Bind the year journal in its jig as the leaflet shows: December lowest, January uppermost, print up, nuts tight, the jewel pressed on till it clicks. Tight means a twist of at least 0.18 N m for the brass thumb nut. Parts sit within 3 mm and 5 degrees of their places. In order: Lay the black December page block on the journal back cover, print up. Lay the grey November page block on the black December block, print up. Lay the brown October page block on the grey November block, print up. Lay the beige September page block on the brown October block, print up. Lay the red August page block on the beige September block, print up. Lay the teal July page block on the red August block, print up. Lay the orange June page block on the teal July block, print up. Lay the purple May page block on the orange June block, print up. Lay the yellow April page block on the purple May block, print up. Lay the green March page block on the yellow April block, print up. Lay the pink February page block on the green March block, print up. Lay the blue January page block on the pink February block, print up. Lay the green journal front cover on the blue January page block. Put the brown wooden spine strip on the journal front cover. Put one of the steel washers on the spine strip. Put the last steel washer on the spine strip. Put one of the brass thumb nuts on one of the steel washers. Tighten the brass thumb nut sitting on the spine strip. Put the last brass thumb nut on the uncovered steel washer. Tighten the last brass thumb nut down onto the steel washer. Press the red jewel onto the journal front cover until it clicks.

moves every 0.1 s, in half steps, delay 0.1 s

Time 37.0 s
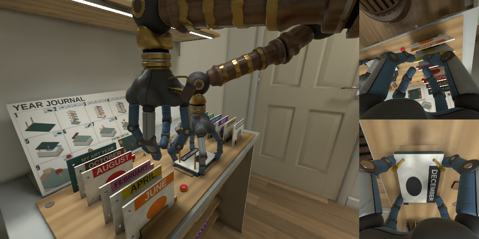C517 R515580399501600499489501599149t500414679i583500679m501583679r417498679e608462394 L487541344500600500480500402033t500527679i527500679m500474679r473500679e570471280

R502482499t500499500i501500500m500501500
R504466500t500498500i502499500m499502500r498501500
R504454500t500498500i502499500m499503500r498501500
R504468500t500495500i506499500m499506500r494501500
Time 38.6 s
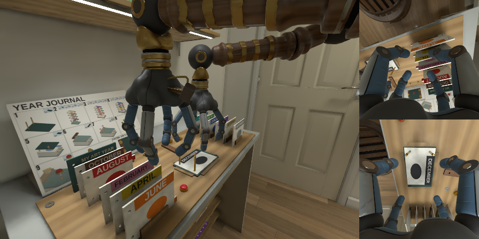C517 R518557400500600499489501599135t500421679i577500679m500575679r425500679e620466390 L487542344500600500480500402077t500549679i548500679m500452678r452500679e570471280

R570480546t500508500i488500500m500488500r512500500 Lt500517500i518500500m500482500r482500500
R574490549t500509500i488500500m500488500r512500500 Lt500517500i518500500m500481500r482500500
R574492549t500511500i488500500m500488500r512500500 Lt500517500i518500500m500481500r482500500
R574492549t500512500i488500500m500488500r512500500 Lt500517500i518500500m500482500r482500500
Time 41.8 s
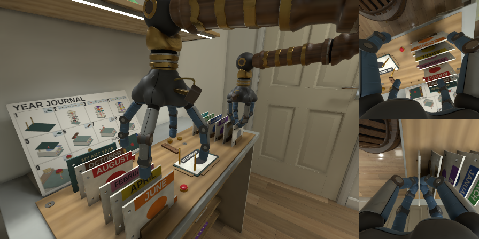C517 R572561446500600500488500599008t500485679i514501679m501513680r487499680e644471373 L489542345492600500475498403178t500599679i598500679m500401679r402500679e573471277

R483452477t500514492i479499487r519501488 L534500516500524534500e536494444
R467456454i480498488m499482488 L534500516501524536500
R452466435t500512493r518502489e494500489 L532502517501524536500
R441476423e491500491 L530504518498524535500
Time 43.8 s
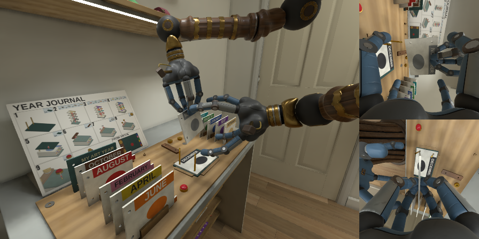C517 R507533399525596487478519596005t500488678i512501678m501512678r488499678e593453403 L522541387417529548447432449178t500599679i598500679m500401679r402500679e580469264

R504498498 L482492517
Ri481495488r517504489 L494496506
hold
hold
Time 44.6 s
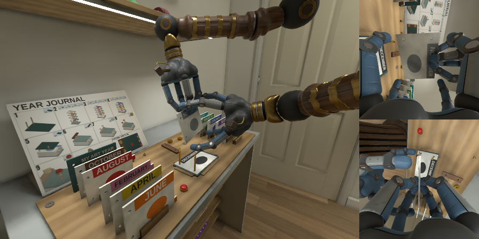C517 R506532398525596485477521595005t500488678i512501678m501512678r488499678e592452403 L515541394418529549446434448173t500596679i597500679m500403679r403500679e578470269

Ri481494488 L488504507i496500500m500505500r504500500
L498500501t500499500i496500500m500505500r504500500
Lt500498500i496500500m500505500r504500500
Lt500497500i496500500m500505500r505500500
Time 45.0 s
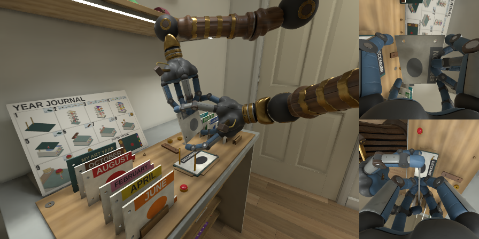C517 R506533398525596485477521595005t500488678i512501678m501512678r488499677e592452403 L511543396418530549445436447163t500592679i592500679m500410679r408500679e577470271

Lt500497500i495500500m500505500r505500500
Lt500497500i495500500m500505500r505500500
Lt500496500i495500500m500505500r500499500
Lt500496500i495500500m500501500r499500500
Lt500501500i495500500
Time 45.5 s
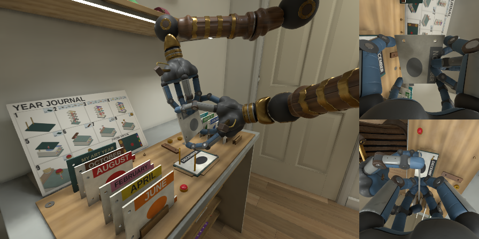C517 R506533398525596485477521595005t500488678i512501678m501512678r488499678e592452403 L511543396418530549445436447153t500588679i585500679m500416679r412500679e577470271

Ri481493488r517505490 Lt500498501m500505501r507500501
Lt500494501i492501501m500511501r512499501
Lt500490501i488501501m500514501r516499501
Lm499513500
Li489502500m497512500r512498500
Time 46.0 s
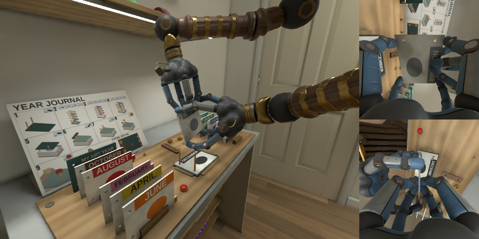C517 R506533398525596485477521595005t500488678i512501678m501512678r488499678e592452403 L511543396418530549445436447148t500586679i581498679m502418679r416502679e577470271

Lt500492500i491504500m496512500r510497500
Li491505500r509496500
Rt501510494i485496491m498486491r513504492 Lm496512500r509495500
R502496499t500503498i495498497m499495497r504501497
R501492502t500499500i501500500m500501500r499500500
R497476504502500504500t500499500i501500500m500501500r499500500
R492454506505500509500t500499500i501500500m500501500r498501500 Li491506500m495512500r510494501
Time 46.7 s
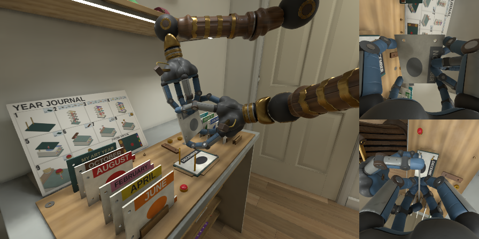C517 R506532398525596485477521595007t500486678i514501679m501513678r487499678e592452403 L511543396418530549445436447148t500586679i581498679m502419679r416502679e577470271

R489436508509500513500t500498499i501500499m500502499
R490428515511500517500t500495500i506499500m499505500r494500500e522508511 Li491507500m494512500
R514442535510506515500t500489500i512499500m499511500r488500500
R541464560509510513500t500490501m499510501r489501501 L503498501499500498500
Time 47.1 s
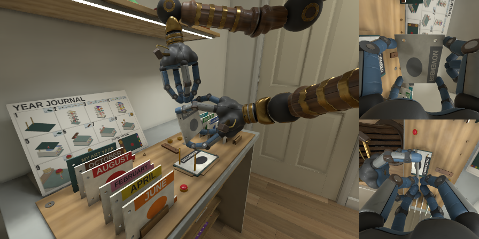C517 R503520400515598491476513596013t500483678i516501678m501516678r485499678e597455404 L511543396418530549445436447148t500586679i581498679m502419679r416502679e577470271

R558480574508512511500 L504500503493502490500i490508500m493512500r510493500
R565490579507514510500m500504501 L506502503484504479500
R564496573506514506500 L507502505478504471500
R561498563506512506500 L507502510476504468500
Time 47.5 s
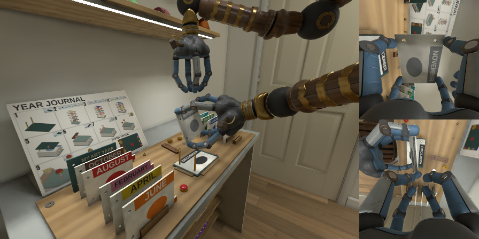C517 R513514415505600496484505599032t500474679i526500679m500526679r474500679e612461403 L512544396422539548439438452148t500586679i581499679m502419679r416502679e578470269

R561504554507512505500 L506504511475504466500r510492500
R565516545505512502500 L506506511474506464500
R571524535503512501500 L507508510473506462500
R578536524503514501500 L508512511470506457500
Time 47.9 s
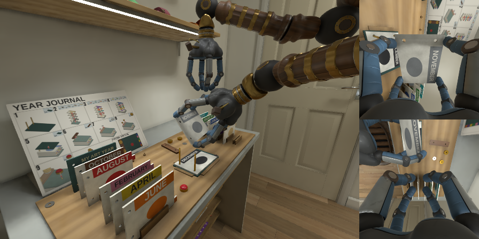C517 R527515428501600499493501600034t500473679i526500679m500527679r474500679e623466397 L514546398437566541423447465148t500586679i581499679m502419679r416502679e578470271

R586546513503516501500 L509516513467506454500i491508500m492512500r511491500
R590552506502514499500 L509524513464506454500
R590552506502514499500 L509530513465506451500
R588552507502514499500 L507536512465506451500
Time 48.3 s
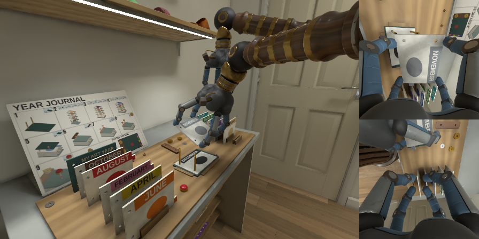C517 R545525432499600499503501600034t500473679i526500679m500527679r474500679e636470383 L516551401463590525408468479148t500586679i581499679m502419679r416501679e572471284

R587552506501514497500 L506538511467506456500
R584550505501514497500 L504530507475504466500
R577544504502512499500 L502518504483502477500
R560532502502510499500 L502508499491502487500
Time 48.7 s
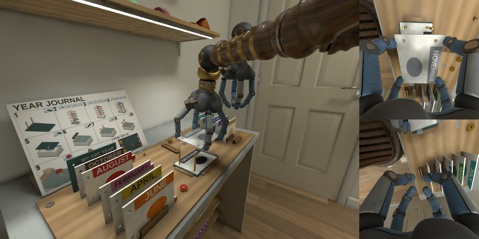C517 R563536434500600499514501599034t500473679i526500679m500527679r474500679e644470368 L519559403494600504401494488148t500586679i581499679m502419679r416501679e561467304

R541522501502508499500 L503504496
R521510500 L502502495497500499500
R505502497 L500500496
hold
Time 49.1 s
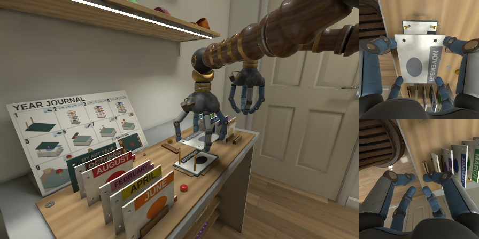C517 R573542435499600499520501598034t500473679i526500679m500527679r474500679e648470362 L519561403500600500401500489148t500586679i581499679m502419679r416501679e558466309

hold
hold
hold
L490502485
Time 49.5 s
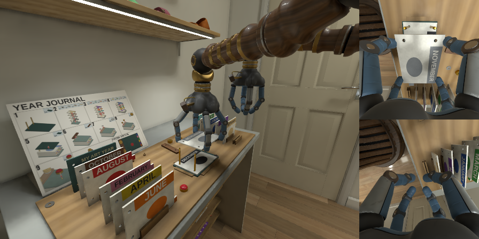C517 R573542435500600500520500598034t500473679i526500679m500527679r474500679e648470362 L519561403500600499401500489148t500586679i581499679m502419679r416501679e558466309

L481508474502498499500
L482512475
L489512483
L496510493
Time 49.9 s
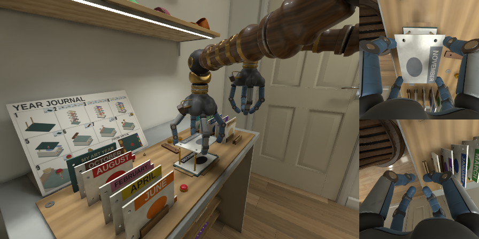C517 R573542435500600500520500598034t500473679i526500679m500527679r474500679e648470362 L516563399500600500401500488148t500586679i581499679m502419679r416501679e558466307

L499512498501500502500
L500520500
L501530497
L501544497
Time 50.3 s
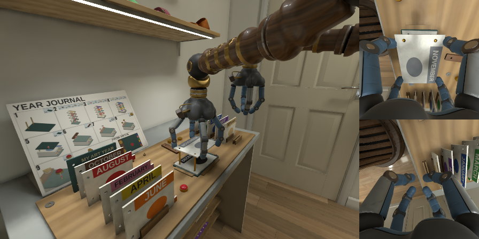C517 R573542435500600500520500598034t500473679i526500679m500527679r474500679e648470362 L515566399500600500401500488148t500586679i581499679m502419679r416501679e558466307

L503554496
L501550497
L501538497
L501520497
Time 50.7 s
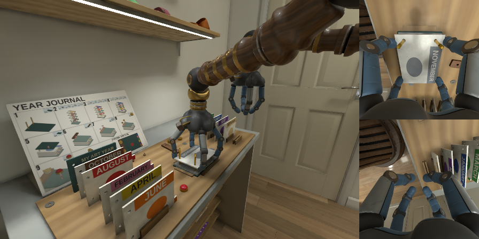C517 R573542435500600500520500598034t500473679i526500679m500527679r474500679e648470362 L515577399500600500401500488148t500586679i581499679m502419679r416501679e555465312

L502504499
hold
hold
Lt501494500i492504500m496509500r507496500
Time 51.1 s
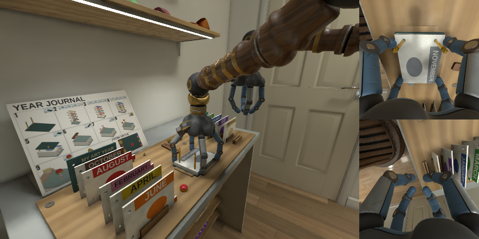C517 R573542435500600500520500598034t500473679i526500679m500527679r474500679e648470362 L516580399500600500401500488148t500586679i581499679m502419679r416501679e555464313

L501496497t500498500i497502500m498503500r503498500
L501490497t500501500i501500500m500499500r499500500
L501482497t500501500i501501500m500499500
L502466499t500502500i502501500m499498500r498499500
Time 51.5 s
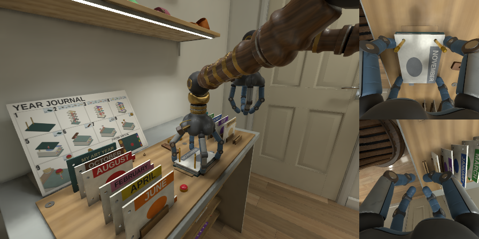C517 R573542435500600500520500598034t500473679i526500679m500527679r474500679e648470362 L516579398500600500401500488150t500587679i582498679m503418679r416502679e555465312

L502454499t500502500i502501500m499498500r497499500
L501468497t500505500i507501500m499493500r494499500
Lt500506500i510501500m498491500r491498500
Lt500503500i507501500r495499500
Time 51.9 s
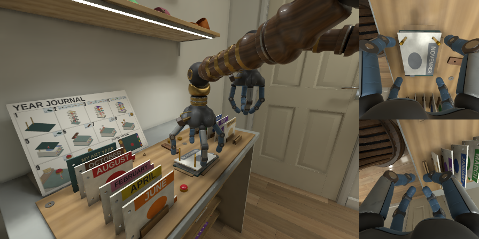C517 R573542435500600500520500598034t500473679i526500679m500527679r474500679e648470362 L516572398500600501401500488160t500592679i588499679m502412679r411502679e557466309

hold
Lt500499500
Lr500499500
Rt500494500i506500500m500505500r494500500 L501488497t500491500i496500500m499505500r504499500
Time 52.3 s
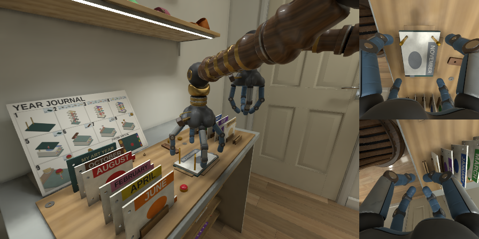C517 R573542435500600500520500598034t500473679i526500679m500527679r474500679e648470362 L516572399500600500401500488166t500593679i592500679m501407679r407501679e557466309

Rt500489500i511500500m500511500r488500500 L501472497t500487500i490500500m499510500r510500500
Rt500485500i516500500m500516500r484500500 L499452498i489500500m500511500r511500500
Rt500484500i518500500m500518500r482500500 L496434497500498500500t500494500i489500500m500511500r511500500
Rt500483500i518500500m500518500r482500500 L481428494500488500500t500497500i489500500m500511500r511500500
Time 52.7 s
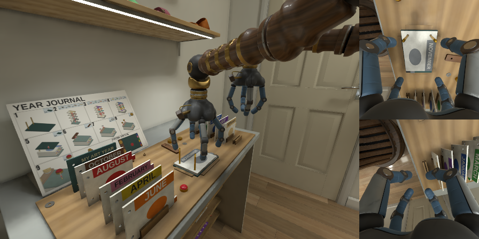C517 R573542435500600500520500598060t500460679i539500678m500539679r461500679e648470362 L515565398500600501401500487144t500581679i583500679m500417679r417500679e558466307

Rt500483500i518500500m500518500r482500500 L458436489499474498500t500497500i489500500m500511500r511500500
Rt500483500i518500500m500518500r482500500 L434454483499460498500t500495500i489500500m500511500r511500500
Rt500483500i518500500m500518500r482500500 L419474480499452498500t500492500i488500500m500512500r512500500
Rt500483500i518500500m500518500r482500500 L414488478500450500500t500492500i488500500m500512500r512500500
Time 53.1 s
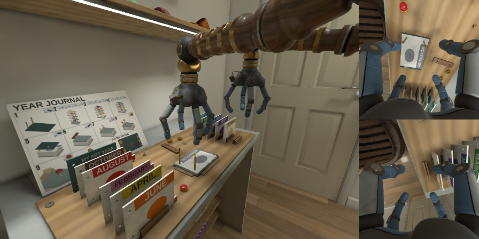C517 R573542435500600500520500598104t500437679i561500679m500561679r439500679e648470362 L504553396500600501406500465125t500576679i569500679m500431679r430500679e557467305

Rt500483500i518500500m500518500r482500500 L413490476500450500500t500490500i488500500m500512500r512500500
Rt500483500i518500500m500518500r482500500 L413490476498450501500t500488500i488500500m500512500r513500500
Rt500482500i518500500m500518500r482500500 L414490478498448501500t500488500i487500500m500513500r513500500
Rt500484500i518500500m500517500r482500500 L414490478500448500500t500488500i487500500m500513500r513500500
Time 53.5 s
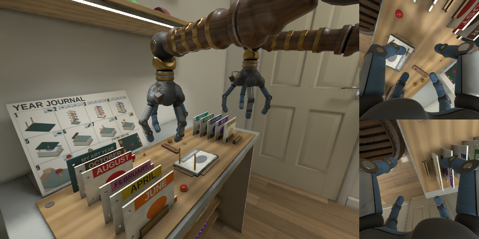C517 R573542435500600500520500598150t500415679i584500679m500584679r416500679e648470362 L485551391500600500427500432096t500562679i554500679m500446679r446500679e550465310

Rt500488500r488500500 L413488476501450502500t500488500i487500500m500513500r513500500
L414490476499450503500t500488500i487500500m500513500r513500500
L419494471498448501500t500488500i487500500m500513500r514500500
Rt500501500 L426498463500448500500t500488500i493500499m500506499r507500499
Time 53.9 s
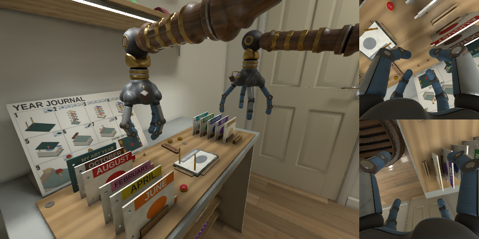C517 R573542435500600500520500598178t500400679i599500679m500598679r401500679e648470362 L466549386500600500459500409065t500546679i538500680m500462679r461500680e541461315

L432504450499450503500t500488500i494500499m500506499r506500499
L444508442499452503500t500498499i494500498m500506498r506500498
L459514436501456502500t500493496i484500494m500517494r516500494
L473514444500464500500t500496500i500501500m500500501r500500501
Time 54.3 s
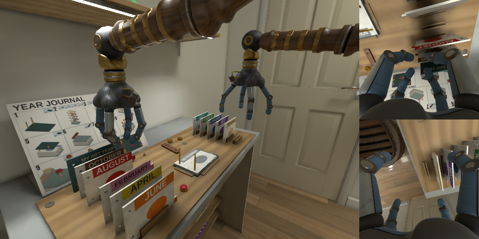C517 R573542435500600500520500598177t500401679i599500679m500598679r401500679e648470362 L451551376500600500495500400045t500536678i529500678m500470678r471500678e535458316

L485512458498476501500t500492498i494500497m500506497r506500497
R502500499 L491506475499488503500t500503502i507500503m500493503r493500503
Lt500502501i503500502m500497501r497500501
L502498499500498500500t500501502i506500503m500494503r494500503
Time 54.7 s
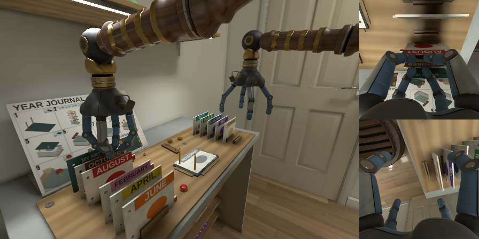C517 R573542435500600500520500598177t500401679i599500679m500598679r401500679e648470362 L448554368500600500511500401038t500531678i526500677m500474677r474500677e534459313

Lr497500501
hold
L491498496t500495500i495500500m500505500r505500500
L476500493t500495500i495500500r505500500
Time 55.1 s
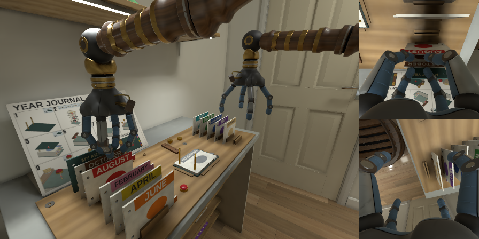C517 R573542435500600500520500598177t500401679i599500679m500598679r401500679e648470362 L448554368500600500512500401041t500531679i530500679m500470679r470500679e534459313

L466508491t500495500i495500500m500506500r505500500
L464516492t500495500i495500500m500506500r505500500
L473524492t500495500i495500500m500505500r505500500
L489528497t500495500i494500500m500506500r505500500
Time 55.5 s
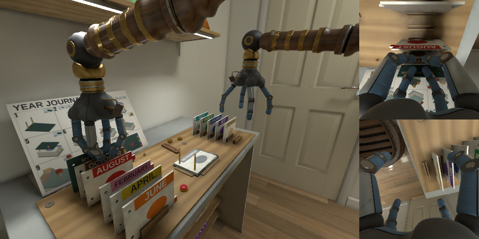C517 R573542435500600500520500598177t500401679i599500679m500598679r401500679e648470362 L440557366500600500512500401026t500523679i524500679m500477679r476500679e527455316

L499524498499502503500t500495500i494500500m500506500r506500500
Lt500495500i494500500m500506500r506500500
L504500500t500495500i494500500m500506500r506500500
Lt500494499i494500499m500507499r506500499
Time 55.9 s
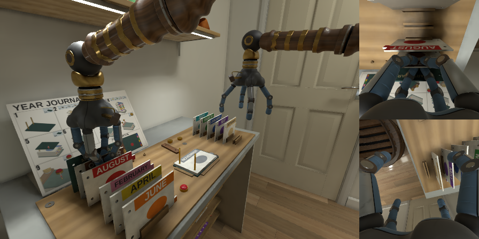C517 R573542435500600500520500598177t500401679i599500679m500598679r401500679e648470362 L439561366500600500511500401013t500517679i517500680m500484680r483500679e524453317

R492498493501498502500 L504500498t500494499i493500499m500502499r506500499
R475494484502496504500 Lt500497498i495500497m501505497r505500497
R461492473503494505500 Lt500493495i488500493m501513492r512501493
R450490466503492505500e490500503 L502500499t500488492i482499488m501521487r519501488
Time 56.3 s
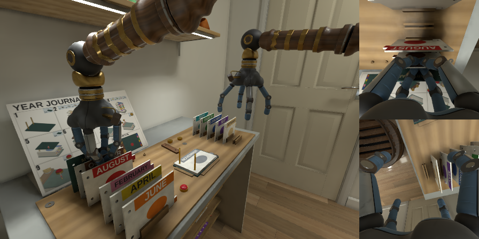C517 R569541432498600501518500598177t500401679i599500679m500598679r401500679e648470362 L439561366500600500511500401008t500514679i513501679m499486679r486499679e524453317

R445490461502492508500 L502488499t500487492i480498487m501522486r520501487
R446490463502492508500 L502464499i481498488
R445490461502492508500 L513450511m501520488
R446490463502492508500 L532446535r519502488
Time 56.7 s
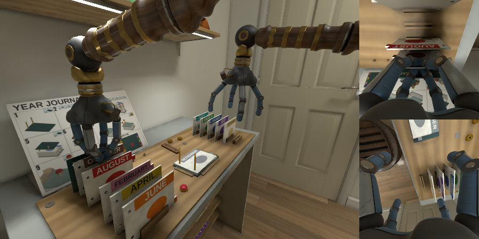C517 R556539424494600502512498599177t500401679i599500679m500598679r401500679e647470362 L439557366499600500511500401005t500513678i512501678m499488678r488499678e526454316

R444490464505486513500 L549454558i482497488
R443488462506480520500 L560464574e527500529
R449490464507474526500 L566468581
R459492470510466531500 L568470581
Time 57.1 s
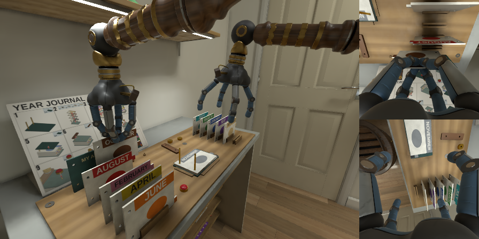C517 R543537416483598505500495600177t500401679i599500679m500598679r401500679e646470363 L450548380499600500511500401005t500513678i512501678m499488678r488499678e533456318

R471494475513460536500 L574472574500494496500
R479496482514460538500e542492459 L581472563499482489500
R487498489514460538500e543492475 L587476549497470481500
R494498492514460538500 L589480532497460472500
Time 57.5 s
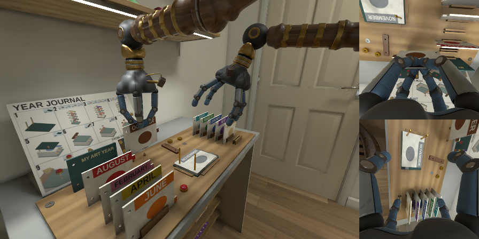C517 R535536411457590504474483595177t500401679i599500679m500598679r401500679e653469354 L467542395504600499520498402005t500513678i512501678m499488678r488499678e538456323

R495500496512460539500 L590482520496452468500i482496489m502520488r519503488
R495500496513460536500 L589482514496448466500
R495502496513460536500 L590484511494448467500
R494502497514460538500 L590484511494450467500
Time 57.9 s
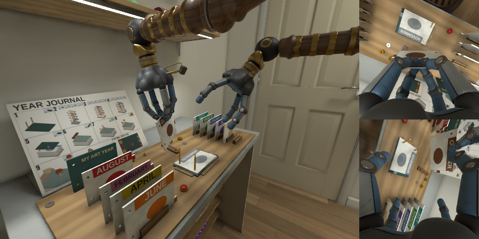C517 R533536410435576495453465581177t500401679i599500679m500598679r401500679e661467351 L487538400526597501552487416005t500513678i512501678m499488678r488499678e542456326

R491504496513460536500 L590486511495450466500
R486508494512462535500 L586486508496452468500
R478512493509470529500 L574488506497458472500
R476514493505482518500 L554492503498470479500i482495489m503520488r519504488
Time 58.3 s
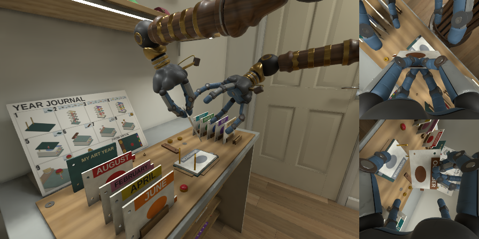C517 R529537408421558480444445561177t500401679i599500679m500598679r401500679e662468356 L507535403545589510574470440005t500513678i512501678m499488678r488499678e549459324

R478512493502492508500 L532494501499482485500
L513496500
L504498498501498497500
R503498496500500500500
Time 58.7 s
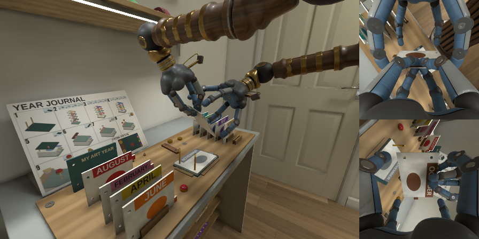C517 R525539407419553476444440557177t500401679i599500679m500598679r401500679e658469360 L513534404550585514578463449005t500513678i512501678m499488678r488500678e552461321

hold
Li482494489
R499500498t500503500i497500500m500498500r502500500
R491508496t500505500i495500500m500496500r504500500
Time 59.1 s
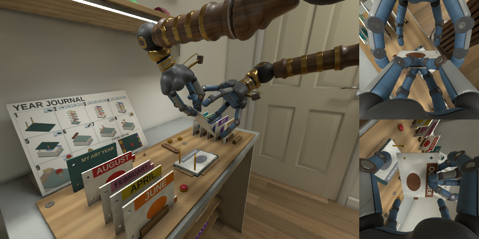C517 R525539407419553476444440557177t500401679i599500679m500598679r401500679e658469360 L513534403551585515578463449005t500513678i512501678m499488678r488500678e552461321

R482516492
R479518491i495500500m500496500r504500500
R482516492t500502500i495500500m500496500r504500500
R490508494i495500500m500496500r504500500
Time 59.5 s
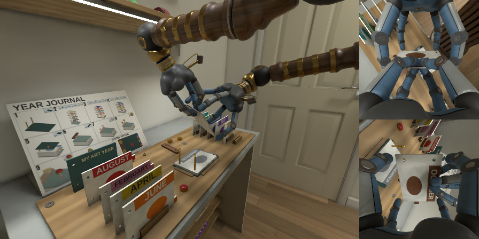C517 R521542406419553476444440557167t500406679i593500679m500593679r406500679e656469362 L513534404551585515578463449005t500513678i512501678m499488678r488500678e552461321

R498502496t500502500i495500500m500496500r504500500
Rt500503500i495500500m500496500r504500500 Li482493488r519505488
Rt500503499i495500500m500496500r504500500
Rt500503499i495500500m500496500r504500500
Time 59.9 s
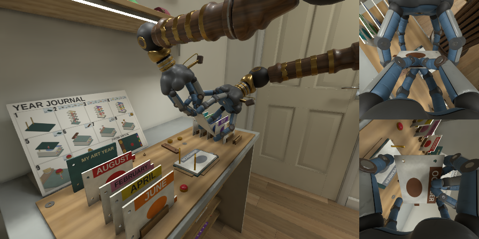C517 R520543405419553476444440557159t500410679i587500679m500589679r411500679e656470363 L513534403551585515578463449005t500513678i512501678m499488678r488500678e552461321

Rt500503500i500499500m500495500r504500500
Rt500504500i501500500m500501500r505500500
Rt500504500r500499500
Rt500501500r499500500
Rt500501500i493499500m499492500r505500500
